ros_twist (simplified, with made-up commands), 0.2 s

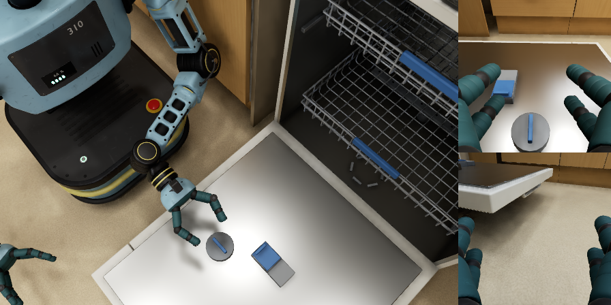R 274 -416 152, 95 32 -7, 32 -95 5, 112, tips 19 -66 131, 19 66 131, -19 66 131, -19 -66 131. L 525 -6 325, 97 1 -25, 1 -100 0, 62, tips 19 38 131, 19 -40 131, -19 -40 131, -19 40 131. Camera 741 -92 1239, -32 25 -91, 67 74 -3

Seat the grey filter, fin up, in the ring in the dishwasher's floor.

right_twist: {linear: {x: 0.000, y: 0.000, z: 0.000}, angular: {x: 0.00, y: 0.00, z: 0.00}}
right_gripper: {position: 0.112}
right_thumb: {thumb_x: 0.000, thumb_y: 0.000, thumb_z: 0.000}
right_index: {index_x: 0.000, index_y: 0.000, index_z: 0.000}
right_middle: {middle_x: 0.000, middle_y: 0.000, middle_z: 0.000}
right_ring: {ring_x: 0.000, ring_y: 0.000, ring_z: 0.000}
left_twist: {linear: {x: -0.001, y: 0.005, z: -0.104}, angular: {x: 0.02, y: -0.05, z: 0.01}}
left_gripper: {position: 0.043}
left_thumb: {thumb_x: 0.000, thumb_y: -0.035, thumb_z: 0.000}
left_index: {index_x: 0.000, index_y: 0.032, index_z: 0.000}
left_middle: {middle_x: 0.000, middle_y: 0.032, middle_z: 0.000}
left_ring: {ring_x: 0.000, ring_y: -0.032, ring_z: 0.000}
